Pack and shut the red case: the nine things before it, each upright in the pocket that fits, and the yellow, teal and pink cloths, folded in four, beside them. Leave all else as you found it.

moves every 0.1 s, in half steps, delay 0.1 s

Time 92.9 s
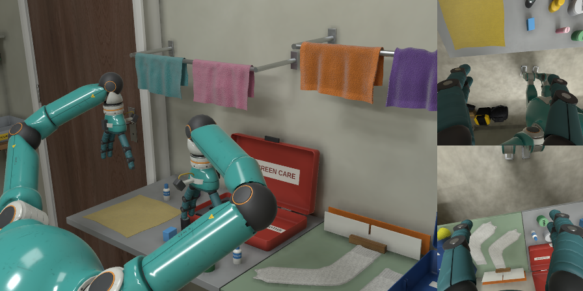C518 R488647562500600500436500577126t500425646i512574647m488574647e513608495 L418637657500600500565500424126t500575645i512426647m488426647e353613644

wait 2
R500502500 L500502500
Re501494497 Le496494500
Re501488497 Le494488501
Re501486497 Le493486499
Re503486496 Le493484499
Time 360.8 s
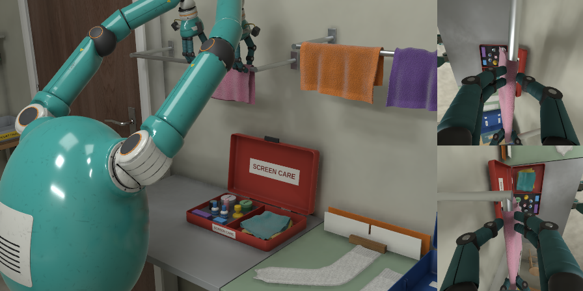C518 R519572680517597518435525428016t500481646i512513648m488514647e497553605 L482571712517597519565475571013t500517646i512487648m488487647e409549682

R501494502 L501498502
R501494502 L501498502t500492497i500509497m500508497
R500494500 L501498502t500494498i500507497m500506498
L501498502
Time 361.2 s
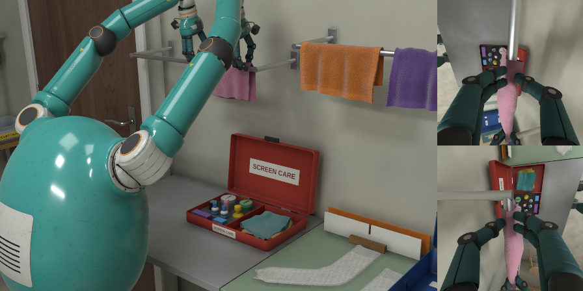C518 R519570679517597519435525428008t500486644i512511647m488510646e496552606 L481570712517597519565475571009t500515645i512489647m488490646e409549681

R504504503 L504500503500500500500t500495498i500506498
R504502504 L503500501t500495498m500503499
R504502503 L503498501t500494498i500505499m500504499
R504502503m500494498 Lt500494498i500506498m500504498
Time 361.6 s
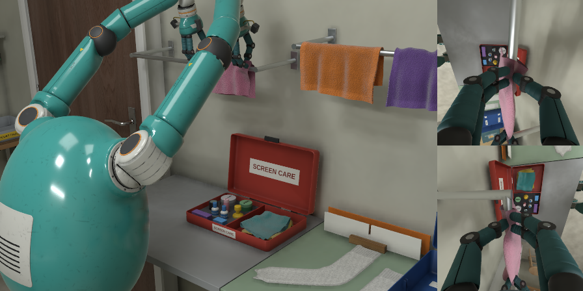C518 R519570679517597519435525428000t500490643i512507646m488507645e496552606 L481569712517597519565475571003t500512644i512492646m488493645e409549681

R504500503 L503498501t500494498i500506498m500504498
R504500503 Lt500494498i500507498m500505498
R503500501i500494498 L501498502m500505498
Lt500494497
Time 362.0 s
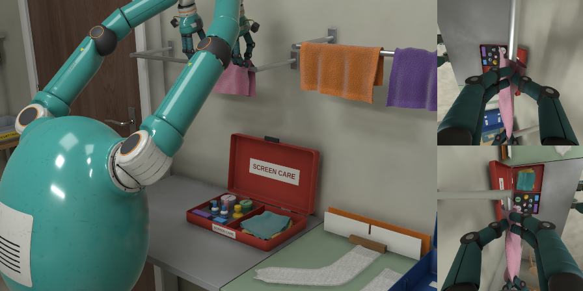C518 R519569679517597519435525428000t500490643i512506645m488506645e495552606 L481569712517597519565475571000t500510644i512495645m488494645e410549680

R503500501i500494498 L501498502i500506498m500506499
R501498502
Rt500505499 L500498500t500494498m500506498
R500498500 L500498500
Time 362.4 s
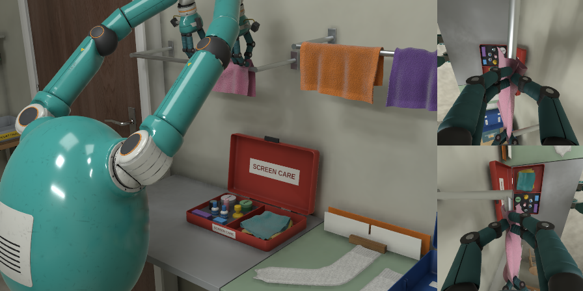C518 R519569679517597519435525428000t500490643i512505645m488506645e495552607 L481568712517597519565474571000t500510643i512495645m488495646e410549680

Rm500495498 L500498500
R500498500t500505498i500494497m500494498 L500498500t500493497i500506497
R500498500 L500498500m500506497
R500496500 L500498500
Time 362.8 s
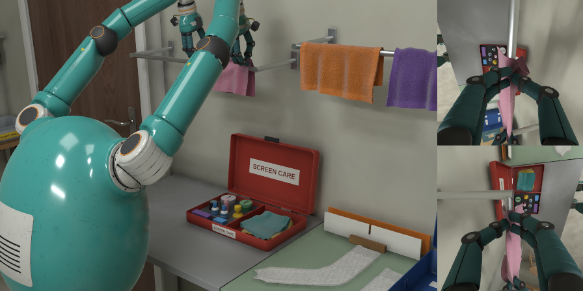C518 R519568679517597519435525428000t500491643i512505646m488506645e494552607 L481567712517597519565474571000t500509644i512495645m488495646e410549680

L500498500
R500498500 L500498500
R500498500i500493498m500494498 L500498500
R500498500 L499498498
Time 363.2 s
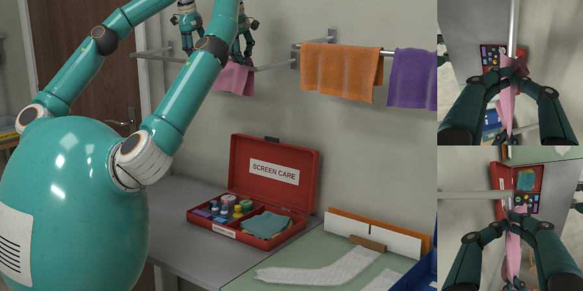C518 R519568679517597519435525428000t500491643i512505645m488505645e494551607 L481567712517597519565474571000t500509644i512496645m488495646e411549679

R500498500t500506498 L499498498
Ri500493497m500493498 L500498500
hold
R500500500t500507497m500493497
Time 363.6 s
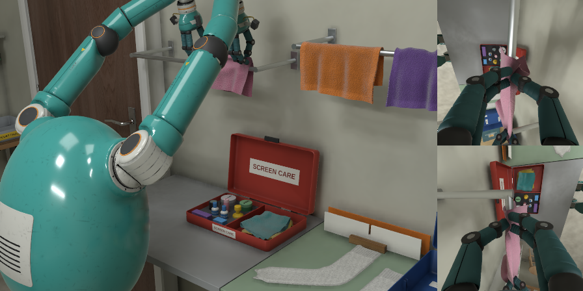C518 R519567679517597519435525428000t500490644i512505646m488505646e493551608 L481566711517597519565474571000t500509644i512496645m488495646e411549679

hold
Ri500492497
hold
hold
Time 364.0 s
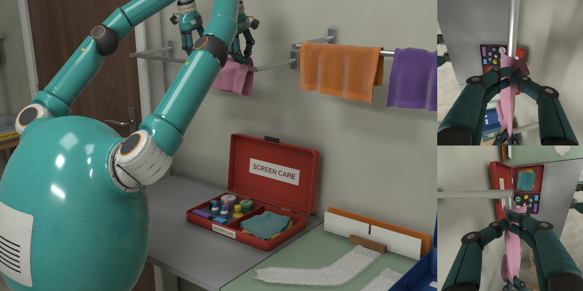C518 R519567679517597519435525428000t500490644i512504646m488504646e493551608 L481566711517597519565474571000t500509644i512496645m488495646e411549679

hold
Rm500493497
Rt500508497
hold
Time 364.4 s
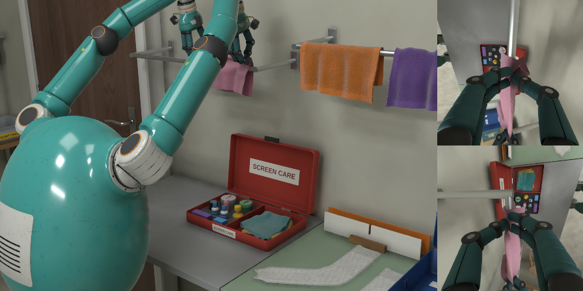C518 R519567679517597519435525428000t500490644i512504646m488504646e493551608 L481566711517597519565474571000t500509644i512496645m488495646e411549679

hold
hold
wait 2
Rt500513494i500488494m500489495 Lt500488495i500510496m500510496
Rt500518490i500484491m500485492e493490499 Lt500483491i500514493m500514493
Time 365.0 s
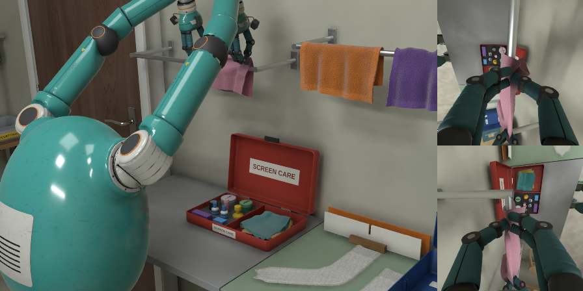C518 R519567679517597519435525428000t500491644i512504647m488504646e493551608 L481566711517597519565474571000t500509644i512496645m488495646e411549679

Rt500518490m500484492e487484496 Lt500482491
Li500514493m500515493
R500500500500500500500i500484492e488488495
Re484486499 Li500515493m500515492
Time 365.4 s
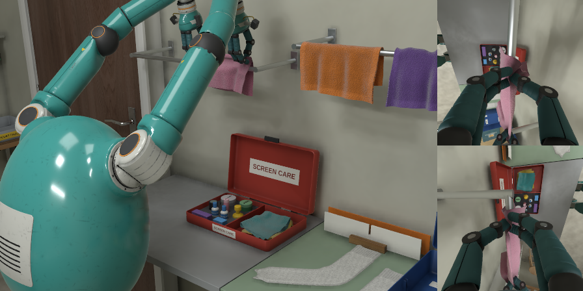C518 R518567679517597519435525428000t500492643i512504646m488503645e491549607 L481566711517597519565474571000t500508644i512496645m488495646e411548678

hold
Re485486497
R499502498
Re486488498
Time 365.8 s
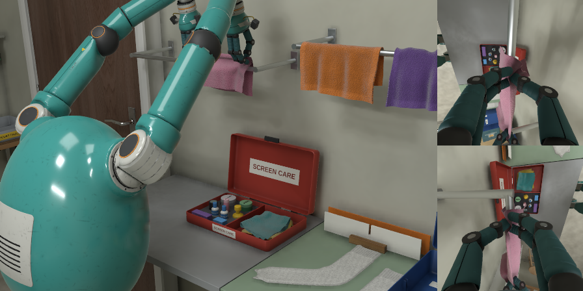C518 R519567679517597518435525428000t500492643i512504646m488503645e488547606 L481566711517597519565474571000t500508644i512496645m488495646e411549679

Re482488500
hold
R499498498 L498498501
R501496497 L498494501
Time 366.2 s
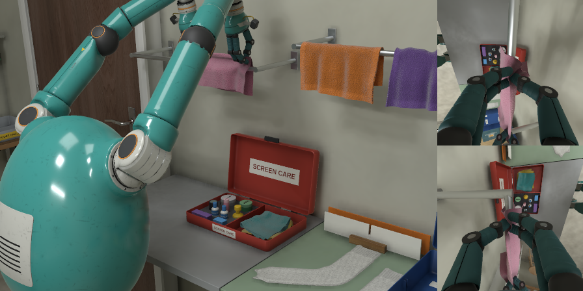C518 R518567679517597518435525428000t500492643i512504646m488503645e485545606 L481566711517597519565474571000t500508644i512496645m488495646e411548678

R497482495 L496484497
R490474489 L494476492498500501500
R485470483498502501500 L487470488
R479468477 L484468481499500503500
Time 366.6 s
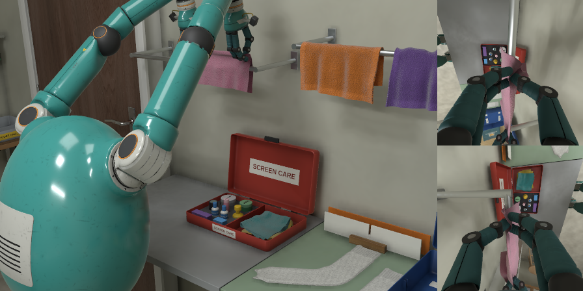C518 R517564678517597518435525428000t500492643i512504646m488503645e484545607 L480563711517597518565475572000t500508644i512496645m488495646e414549676

R472476472496500502500 L475474472497500504500
R467486461496500504500 L467486465497500504500
R462494456496500504500 L460492460496500502500
R460498457497500504500 L459496458496500502500
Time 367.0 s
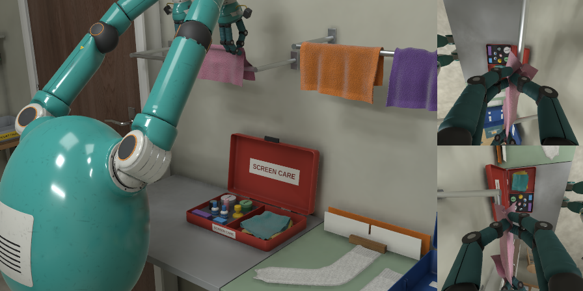C518 R512559671515598516434522428000t500492643i512504646m488503645e483540601 L475558705515597517566477572000t500508644i512496645m488495646e410545675

R463502458497500504500e497468441 L463500458496500504500
R463508458496500504500 L464508460496500504500
R467520461494500505500 L465518462496500504500
R466524464496500504500 L466522464495500503500
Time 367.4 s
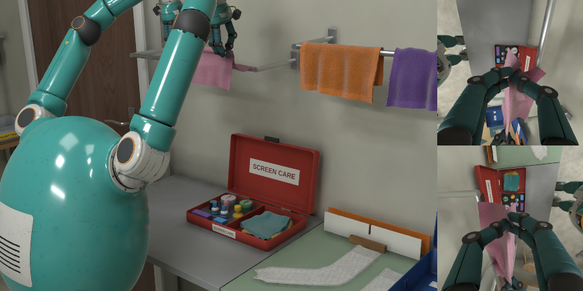C518 R503559662513598513433518428000t500492643i512504646m488503645e483533588 L467559696512598514566481572000t500508644i512496645m488495646e397541680

R470534468494500505500 L470534468494500505500
R478542473494500505500e506492468 L476542474492500506500e466502517
R482548478494500505500 L481548480492500506500
R484548481494500505500 L484550481494500505500
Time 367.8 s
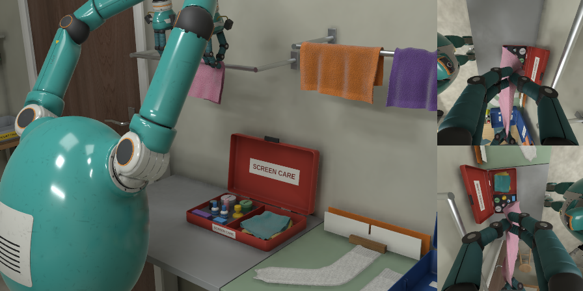C518 R497565656510599510433514427000t500492643i512504646m488503645e485530579 L461564689510599511567485573000t500508644i512496645m488495646e388540684

R485552483494500505500 L485552483494500505500
R486552485496500504500e512502483 L486550485494500505500
R487552484496500504500e507500483 L486550485
R487552484497500504500e507500483 L486552485498500501500
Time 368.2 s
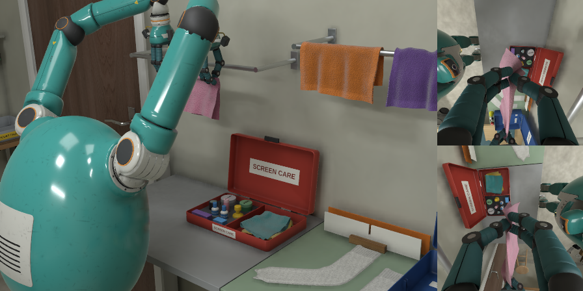C518 R493578651506600505433508426000t500492643i512504646m488503645e488531574 L457577684505600506567492574000t500508644i512496645m488495646e383542688

R487552484499500503500e510502484 L487554487498500501500
R488554486e512504487 L487554488496500502500
R489554488498500501500e512504492 L490554489
R490552489498500501500e509504495 L490554489498500501500
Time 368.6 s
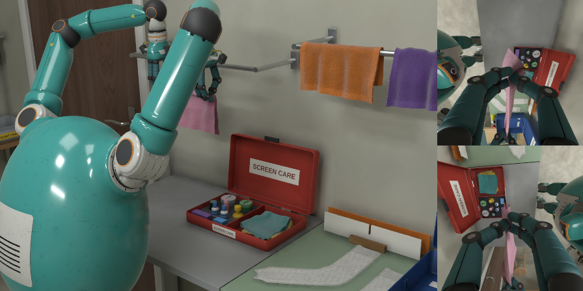C518 R490590648504600504433506426000t500492643i512504646m488503645e490531571 L453589681504600504567494574000t500508644i512496645m488495646e379545692

R489554488499500503500e507504496 L490554489
R489556488497500504500e509506500 L490556489499500503500
R489552488e508504498 L489552488498500501500
R492554488e508504503 L489554488498500501500
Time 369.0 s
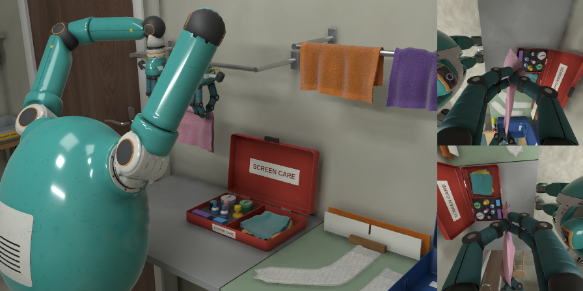C518 R488601645503600502433504426000t500492643i512504646m488503645e492532570 L451601679503600504567495574000t500508644i512496645m488495646e378547695

R490554489498500501500e507504505 L490554489498500501500
R490554489e506506508 L490554489498500501500
R489556488499500503500e506506508 L488556490496500502500
R489554488499500503500 L488554490
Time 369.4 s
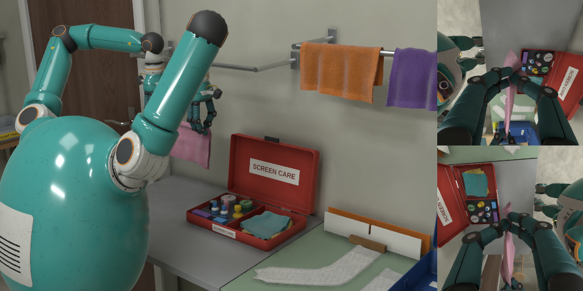C518 R485613643502600501433503426000t500492643i512504646m488503645e493533571 L449613676502600502567497574000t500508644i512496645m488495646e377550698

R489552488498500501500 L489552488498500501500
R491556487 L489558488499500503500
R488554486498500501500e501504515 L488554486
R486552485e497502515 L486552485498500501500
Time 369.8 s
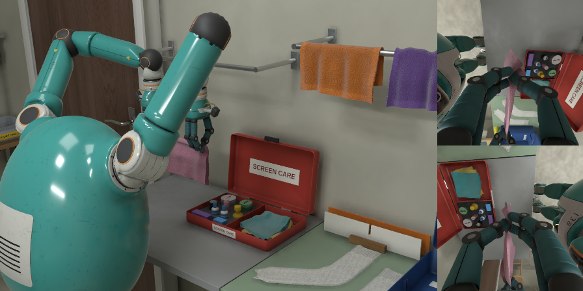C518 R483625640501600500433501426000t500492643i512504646m488503645e495534574 L446625673501600501567499574000t500508644i512496645m488495646e378553700

R485550483e497502515 L483552484e504506504
R483550480499500503500e498502514 L482550482
R482546478 L482546478
R479548477500500500500 L479548477
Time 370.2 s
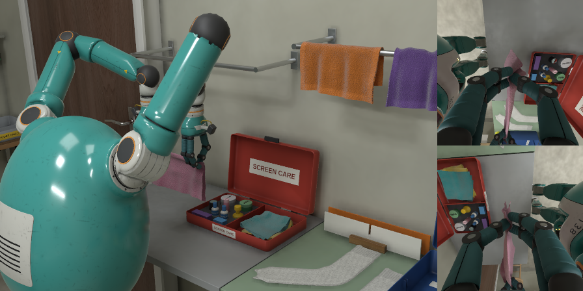C518 R479637636500600500433500426000t500492643i512504646m488503645e494535577 L443636670500600500567500574000t500508644i512496645m488495646e379554701

R478548475 L478548475
R478546475e485498523 L478546475
R478544475e480498526 L477546476
R476544474e477498530 L477546476
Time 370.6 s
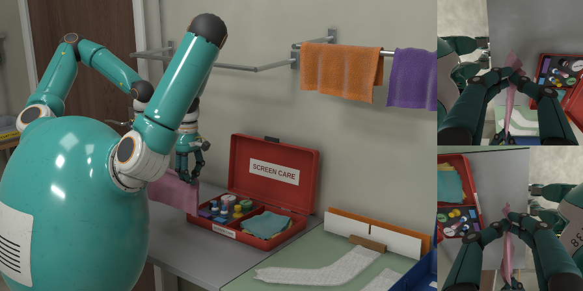C518 R475646632500600499432500426000t500492643i512504646m488503645e492535582 L439645665500600500567500574000t500508644i512496645m488495646e382556702

R476546474e475500535 L476548474
R478544475e468500539 L478542475
R478546475e461504547 L478546473
R478544475e453504549 L478546475
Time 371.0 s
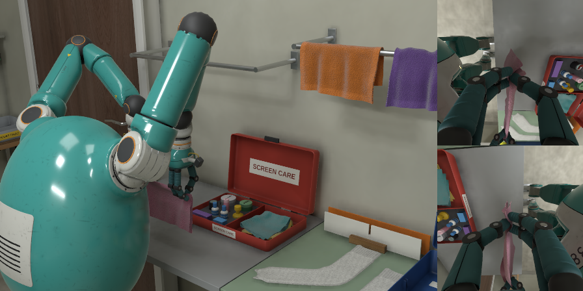C518 R470657625501600500433500426000t500492643i512504646m488503645e486535590 L433656659500600500567500574000t500508644i512496645m488495646e387558702

R479542477 L479542477
R481538480 L479538477498502501500e536494482
R488524486 L486528476496504502500e548444435
R493512490 L492514488500502500500e553404383
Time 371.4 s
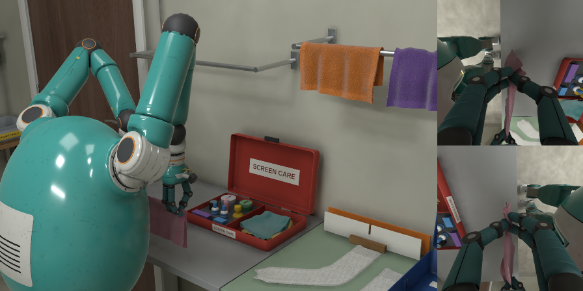C518 R465666621501600499433500426000t500492643i512504646m488503645e474536601 L428666654500600500568500574000t500508644i512497645m488495646e395560700

R493510490499500503500e468502516 L493510490501500502500e555404360
R494510492e452502520 L494510492e556426349
R497510499500498500500e454504519 L494510496e550450360
R499508503501494497500e469504514 L495506498498500501500e539470382
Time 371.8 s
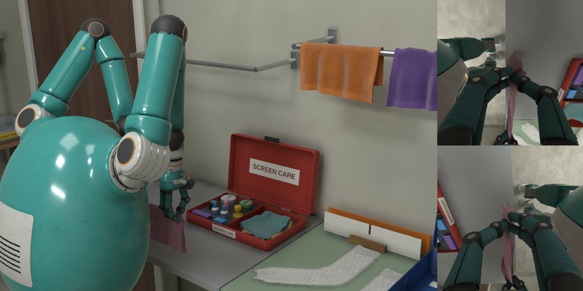C518 R463669618499600499433499426000t500492643i512504646m488503645e466537605 L426669651498600500568502574000t500508644i512497645m488495646e408542672

R500506500501492497500e483504511 L500504500499500498500e525490416
L505502502
R500500500
L500502500500500500500
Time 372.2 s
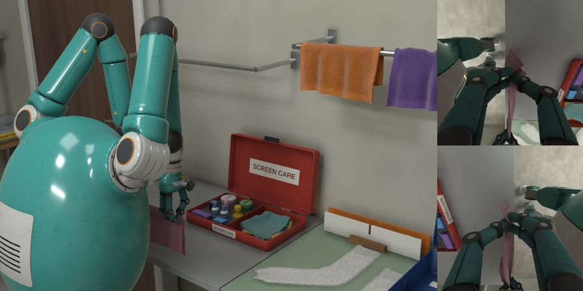C518 R463670618501600499436500423000t500492643i512504646m488503645e461538607 L427670652500600500567500574000t500508644i512497645m488495646e413538654

hold
hold
hold
hold
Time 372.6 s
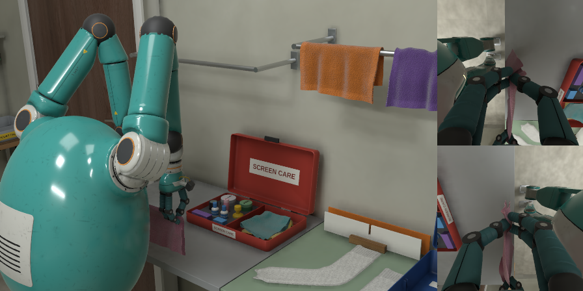C518 R463670619501600499436500423000t500492643i512504646m488503645e461538607 L427670652500600500567500574000t500508644i512497645m488495646e414538653

hold
hold
hold
hold
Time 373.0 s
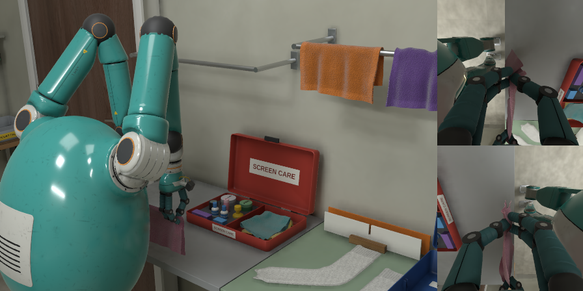C518 R463670619501600499436500423000t500492643i512504646m488503645e461538607 L427670652500600500567500574000t500508644i512497645m488495646e414538653

hold
hold
hold
hold
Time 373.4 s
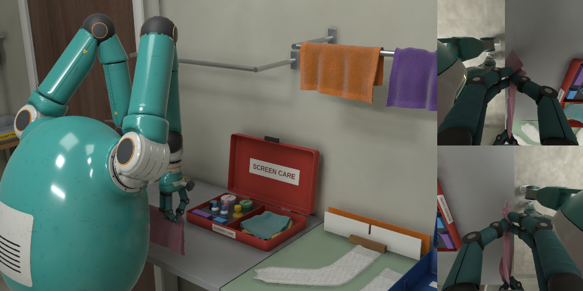C518 R463670619501600499436500424000t500492643i512504646m488503645e461538607 L427670652500600500567500574000t500508644i512497645m488495646e414538653

hold
hold
R503502501500504500500 L501502502
R504506503501508502500 L504504504
R508512507 L509510509
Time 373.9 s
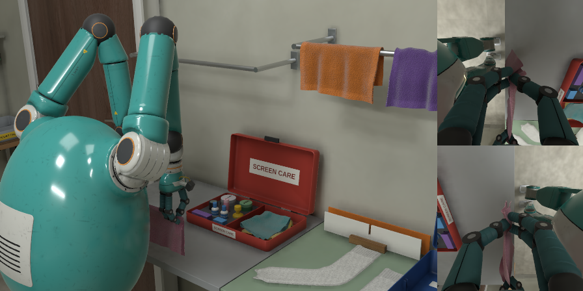C518 R463670619501600499435500424000t500492643i512504646m488503645e462538607 L427670652500600500567500574000t500508644i512497645m488495646e414538653

R511516512500502500500e521512514 L512516514
R514518515e534518514 L514518518
R515518517e536520513 L515518517
R515520517e534522514 L514518515
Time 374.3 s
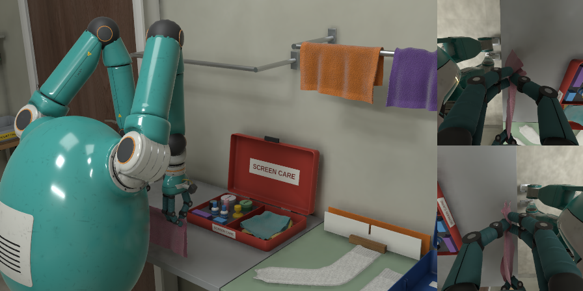C518 R466673621500600499433500426000t500492643i512504646m488503645e466541610 L429673655500600500567500574000t500508644i512497645m488495646e417541656

R515520517e531520513 L514518515e512518523
R515518517e528520511 L515518517e511520530
R514516515e525518510 L515518517e509518527
R514518515e525522510 L515518517e509518527
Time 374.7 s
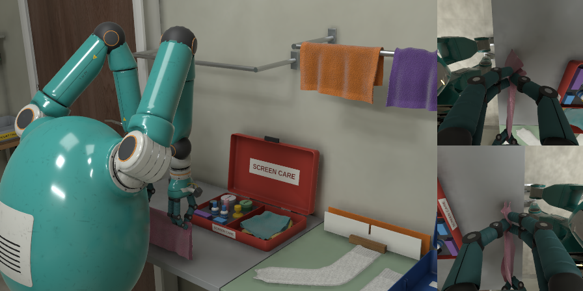C518 R469678624500600499433500426000t500492643i512504646m488503645e474545613 L432677658500600500568500574000t500508644i512497645m488495646e420545661

R514522515e531522509 L514520515e510520529
R515518517e531520504 L515516517501500497500e507520523
R514518515e535520503 L514518515
R514518515e538522501 L514520515
